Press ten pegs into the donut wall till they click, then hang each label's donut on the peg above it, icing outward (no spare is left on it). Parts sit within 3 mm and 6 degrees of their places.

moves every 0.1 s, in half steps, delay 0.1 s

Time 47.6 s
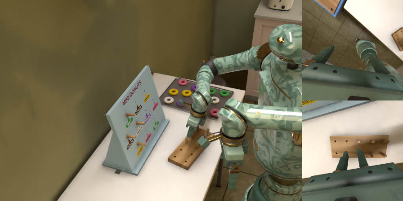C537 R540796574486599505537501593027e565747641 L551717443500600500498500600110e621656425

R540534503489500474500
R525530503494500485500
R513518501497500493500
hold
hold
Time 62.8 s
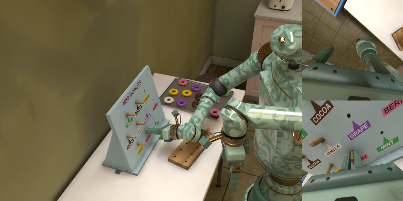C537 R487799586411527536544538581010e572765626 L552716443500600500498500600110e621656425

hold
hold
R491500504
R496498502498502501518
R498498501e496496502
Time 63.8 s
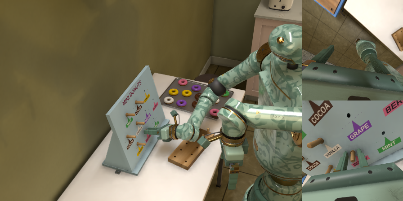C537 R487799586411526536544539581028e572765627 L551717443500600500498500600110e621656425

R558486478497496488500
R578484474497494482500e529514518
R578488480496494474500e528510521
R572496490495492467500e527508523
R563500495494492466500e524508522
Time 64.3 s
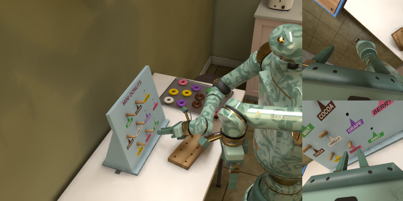C537 R506796582416545530547532582028e580768632 L551717443500600500498500600110e621656425

R558500498492492466500e521506519
R554500499492492466500e520504516
R553502502494492466500e519504514
R553502502494490466500
R553502502494490466500
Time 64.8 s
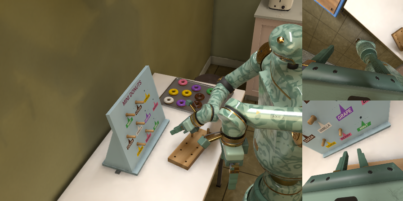C537 R520796582432571520548522585028e585770637 L551717443500600500498500600110e621656425

R552502504494492464500
R550500505494492464500
R549502503494492464500e507502506
R552502504494492464500
R552502504494492466500
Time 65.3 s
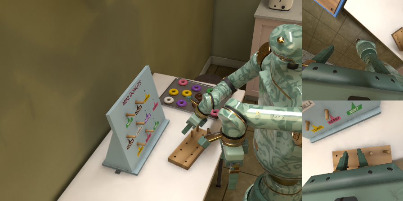C537 R534796583457590511546512588028e588771638 L551717443500600500498500600110e621656425

R552504504494492466500
R550504505494492464500e487476525
R550506505492492464500e479462537
R551510507492492464500e479460539
R548512506494492466500e485466532
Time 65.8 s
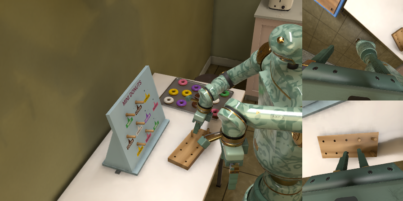C537 R548798584486599502541504591028e586764645 L551717443500600500498500600110e621656425

R536518504496494474500e497482519
R523522503498498484500e509500507
R512514502499500492500
R504504500
hold
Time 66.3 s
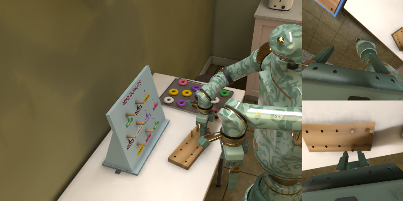C537 R553802585500600500538500592028e586763647 L551717443500600500498500600110e621656425

hold
R500510500
R498524501
R500542500500498500500
R500554500
R502546499
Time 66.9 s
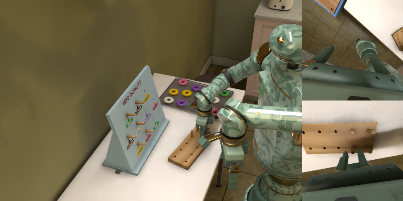C537 R553809585500600500538500593028e591767645 L551717443500600500498500600110e621656425

R503532501
R501516502
R500504500
hold
R500498500500500500471
hold
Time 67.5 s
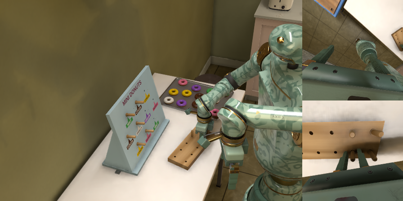C537 R553815585500600500538500593028e593769644 L551717443500600500498500600110e621656425

hold
hold
hold
hold
R502484499e496498502
R498464501501500502500e487490505
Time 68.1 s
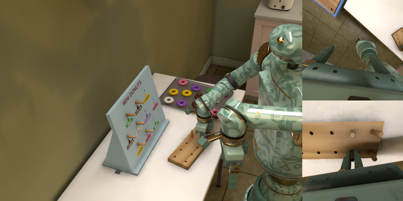C537 R553813585500600500538500593010e593769645 L551717443500600500498500600110e621656425

R484446504505500511500e475480508
R470438506508500520500e468476507
R460452508511500526500
R453470513513500531500
R452482514514500533500
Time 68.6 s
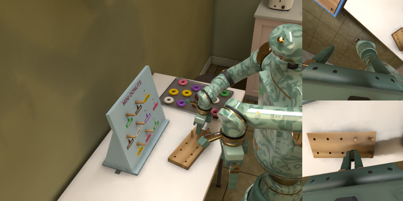C537 R545801587481598508538500593010e587765645 L551717443500600500498500600110e621656425

R449488513514500533500
R451490512514500533500
R451490512515500535500
R453488511513500536500
R453484511512500534500
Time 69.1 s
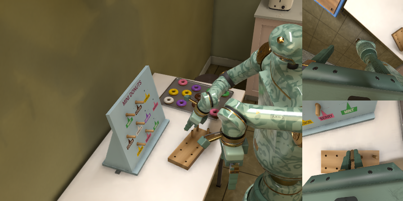C537 R531798590452585520538500592010e587766644 L551717443500600500498500600110e621656425

R453480511514500533500
R452476509514500533500
R454472508514500533500
R454466508515500535500
R455460506513500536500
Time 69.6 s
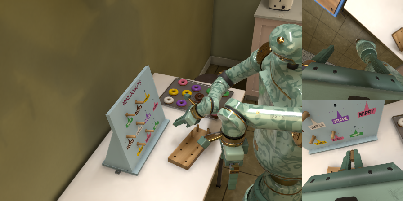C537 R518791593428563530538500592010e585765643 L551717443500600500498500600110e621656425

R454456504512500534500e476484499
R450452504514500533500
R445452508513500531500
R432458513512500530500
R423468519512500528500e466466501
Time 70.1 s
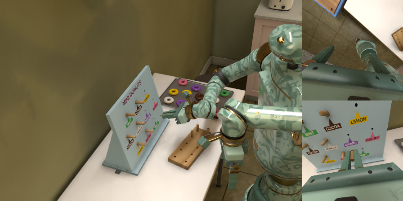C537 R503779595413535536539501592010e578760642 L551717443500600500498500600110e621656425

R437484520508498518500e471470503
R457496516e483480505
R480502508e493492503
Re498496501
hold
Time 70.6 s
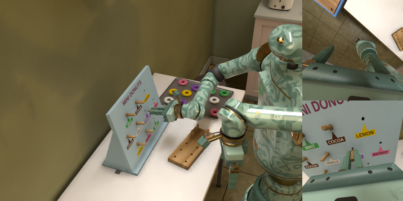C537 R492778598410526536538501593010e573756643 L551717443500600500498500600110e621656425

hold
R501500502
hold
R496500502
R487502505
R482504508
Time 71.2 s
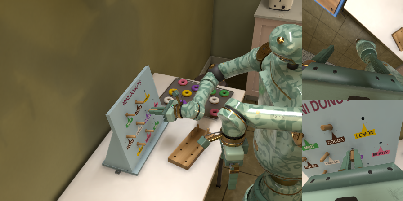C537 R491778598411526536538501593010e573755643 L551717443500600500498500600110e621656425

R480504508
R483504507
R487504505500502500500
R487504505
R486504508
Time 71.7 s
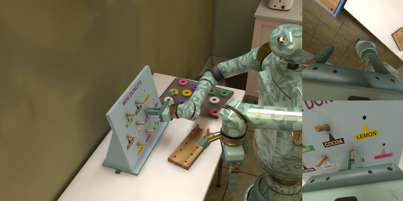C537 R487779600411526537539501592010e572755642 L552717443500600500498500600110e621656425

R482504510
R480506510
R482504510
R482504510500500500500
hold
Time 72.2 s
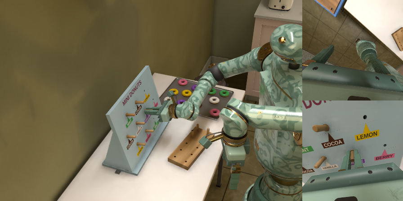C537 R486780600411526536538501593010e571754642 L552717443500600500498500600110e621656425

R482504510
hold
R486504508
R495500504e496494502
R499500503500500500517
hold
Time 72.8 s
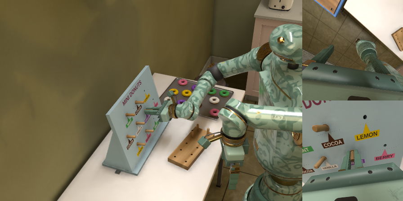C537 R486780600411526536538501593013e571754642 L551717443500600500498500600110e621656425

hold
hold
R511496495
R526492489499500498500
R548490480496500491500
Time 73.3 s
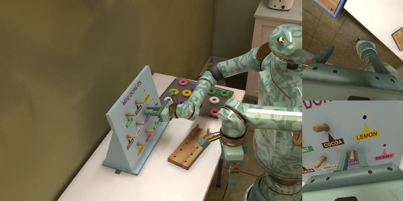C537 R488779599411527536538501593027e572754643 L551717443500600500498500600110e621656425

R574492474493500483500e520520502
R581498475490500476500e522522502
R572508481487500469500e522522500
R560516488485500465500e521520498
R553520493485500465500e518518497
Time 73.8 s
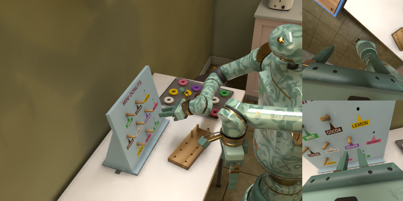C537 R507779594420551532538501593027e578760643 L551717443500600500498500600110e621656425

R549522497487500464500e516516498
R547522498487500464500e514514496
R544520497485502465500
R544522497485502463500
R543522499485500463500
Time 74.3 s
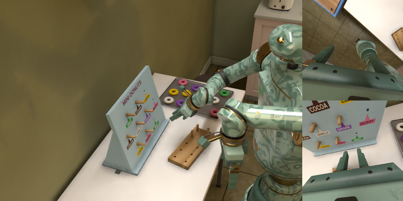C537 R519785593442578524538501592027e582764642 L551717443500600500498500600110e621656425

R543522499485500465500
R543522499485500465500
R541522500485500465500
R543524499485500465500
R543524499485500465500
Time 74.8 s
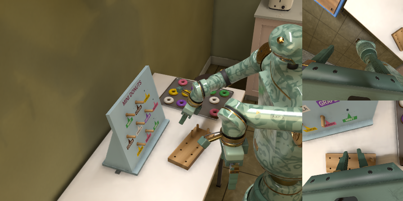C537 R531792593470595512538501593027e584763645 L551717443500600500498500600110e621656425

R543526499485500465500
R542530498485500465500
R536534498488500470500
R524534501492500480500
R515526500495500487500
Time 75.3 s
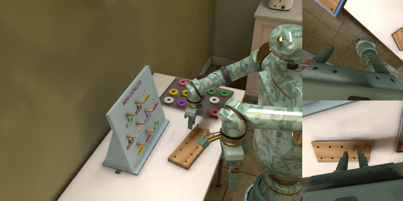C537 R541800593498600500538501593027e586763647 L551717443500600500498500600110e621656425

hold
R502502499
hold
hold
R500510500
R501526502
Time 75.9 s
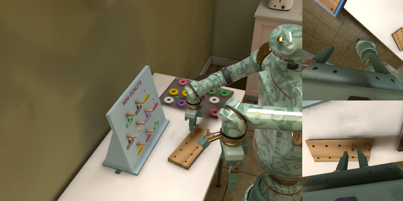C537 R541803593500600499538501593027e587764647 L551717443500600500498500600110e621656425

R499544503
R498552501e527534476
R500548500503500501500
R503534501
R502516499
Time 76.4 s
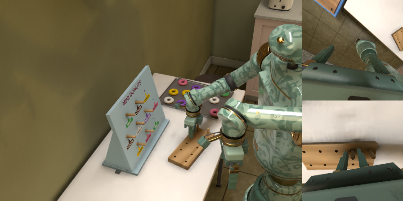C537 R541814593500600500538500593027e592770643 L551717443500600500498500600110e621656425

hold
hold
R500498500500500500472
hold
hold
hold
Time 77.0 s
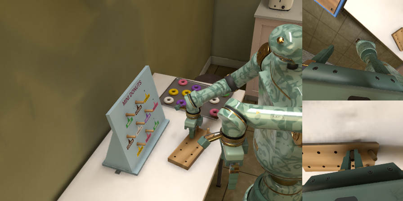C537 R541815593500600501538500593010e593770642 L551717443500600500498500600110e621656425

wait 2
R500480500
R498458501499500503500
R485436506505500513500
R472422510510500524500e474472515
R464424513513500531500e478478509
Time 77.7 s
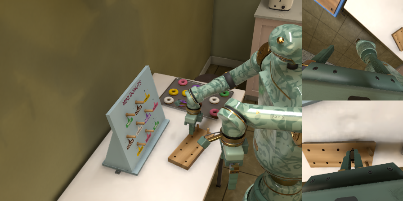C537 R539804594493600503538500593010e588765646 L551717443500600500498500600110e621656425

R460434514514500533500e483484505
R459444515515500535500
R459448515515500535500
R460450514515500537500
R459450515515500537500
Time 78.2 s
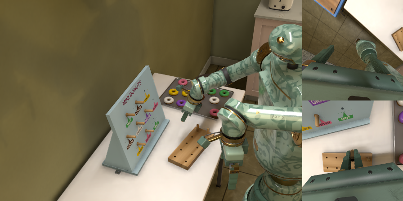C537 R528788598462591515538500592010e585762647 L551717443500600500498500600110e621656425

R460450514515500535500
R460452514515500535500
R460454514515500537500
R459452515515500537500
R459450515515500537500
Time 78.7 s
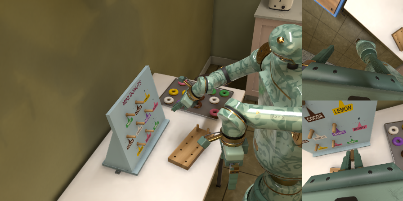C537 R517775602434571527538500592010e584761648 L551717443500600500498500600110e621656425

R458452518515500535500
R454452519515500535500e486470519
R449454519514500538500e486468519
R443456524514500538500e488468518
R437460526514500533500e486468514
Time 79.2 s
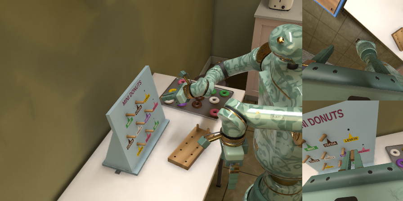C537 R504762606416541535538501592010e580754652 L551717443500600500498500600110e621656425

R443476524510500524500e487474510
R456492518505500513500
R477498512
hold
hold
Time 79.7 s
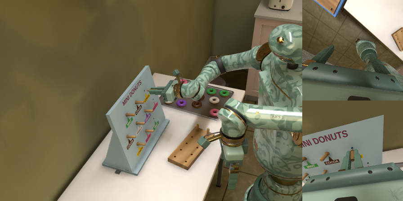C537 R492758611411525537538500592010e578750653 L551717443500600500498500600110e621656425

hold
hold
hold
R491502504
R483504505
R479506507
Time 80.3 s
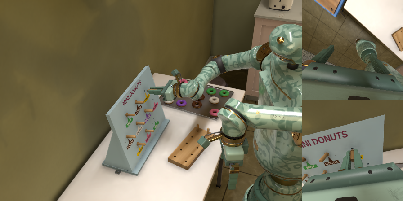C537 R490759612411525537539501592010e577749653 L551717443500600500498500600110e621656425

R482506508
R486502508
R488502507
R484504509
R483504507
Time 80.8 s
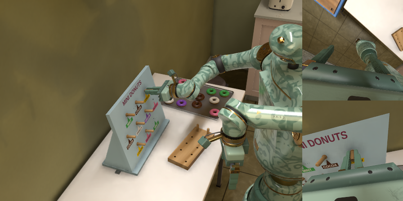C537 R487760613411525537538500592010e577749653 L552717443500600500498500600110e621656425

R480506510
R477506512
hold
R484504509
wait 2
R492502506
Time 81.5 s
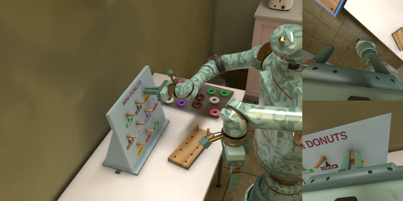C537 R486760613411525537538501592010e576748652 L552717443500600500498500600110e621656425

R499500503500500500517e499494503
R498500501
hold
hold
R506498498
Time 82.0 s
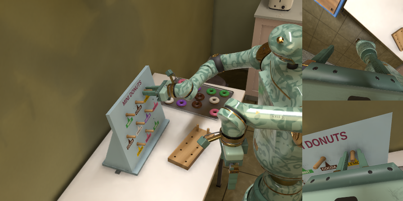C537 R485760613411525537538501592027e576748653 L551717443500600500498500600110e621656425

R518496492499500498500
R538494486498500494500
R567496474495500489500
R588504468492500482500e520528496
R592534472489500474500e524532496
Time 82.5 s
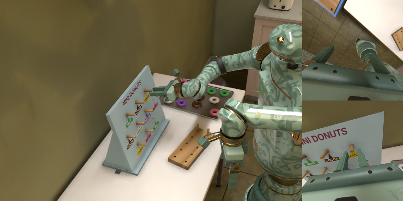C537 R499760608413534535538501593027e580752653 L551717443500600500498500600110e621656425

R586564482487500469500e533534497
R575582488485502465500e537530500
R569586493485502463500e534522503
R564580493485500463500e530518505
R563568491485500463500e526514504
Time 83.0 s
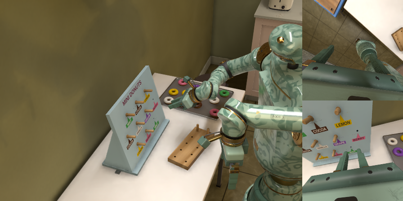C537 R519780605429564529538501592027e589759654 L551717443500600500498500600110e621656425

R563556491486500462500
R564546488486500462500
R564536486485500463500
R564528486485500465500
R564522486485500465500
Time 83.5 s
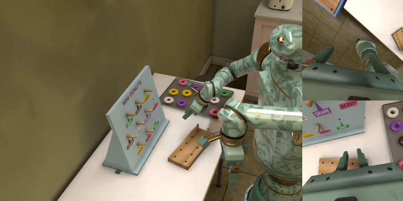C537 R536791602454587518538500592027e594761654 L551717443500600500498500600110e621656425

R563516485485500463500
R563512485485502463500
R565514484485502463500
R563518485485500465500
R560524484486500467500
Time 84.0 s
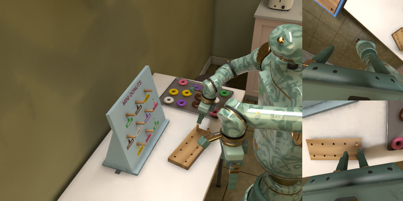C537 R554796598486599505538500592027e594758657 L551717443500600500498500600110e621656425

R545530488489500474500
R527530493493500483500
R514520496
R504506498499500498500
R500500500
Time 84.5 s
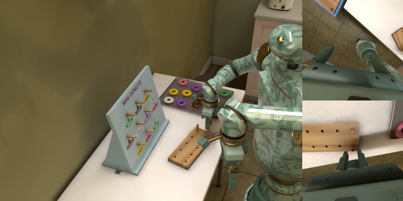C537 R561802596500600500538500592027e597759658 L551717443500600500498500600110e621656425

hold
R500502500
R501512502
R501524502
R500540500
R500552500e527530482
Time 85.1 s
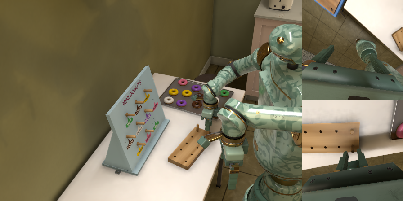C537 R561806596500600500538500592027e599762656 L551717443500600500498500600110e621656425

R500546500500500500500e525526483
R503530501e518516490
R503516501
hold
hold
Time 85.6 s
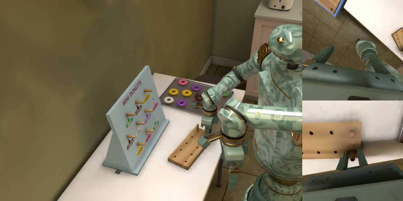C537 R561815596500600500538500592027e604766654 L551717443500600500498500600110e621656425

R500498500500500500472
hold
hold
hold
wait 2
R500482500
